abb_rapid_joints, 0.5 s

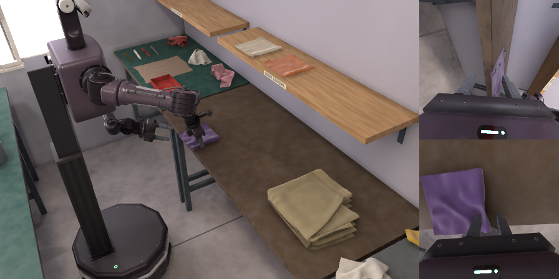R joints 81 41 -113 102 -54 -21 147, 467 -154 37, 21 5 -98, 1 -100 -5, 34. L joints 13 35 -97 99 63 -19 -60, 379 32 10, 88 -33 -34, 32 -12 94, 59. Torso joints 765. Base. Camera -120 -1565 1176, 33 73 -59, 89 -46 -7
T_ROB_R: MoveAbsJ [81.4,40.9,-112.7,102.3,-53.9,-21.1,147.0], vmax, fine, tool0;
T_ROB_R: g_MoveTo 33.9;
T_ROB_L: MoveAbsJ [13.4,35.1,-96.8,98.6,62.5,-18.7,-59.5], vmax, fine, tool0;
T_ROB_L: g_MoveTo 59.5;
Set_torso [765.5];
Set_base [0.0,0.0,0.0];

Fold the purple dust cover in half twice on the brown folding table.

T_ROB_R: MoveAbsJ [85.9,48.0,-114.8,115.7,-50.2,-27.7,140.5], vmax, fine, tool0;
T_ROB_R: g_MoveTo 58.0;
T_ROB_L: MoveAbsJ [13.4,35.1,-96.8,98.5,62.5,-18.7,-59.4], vmax, fine, tool0;
Set_base [0.3,0.2,0.0];
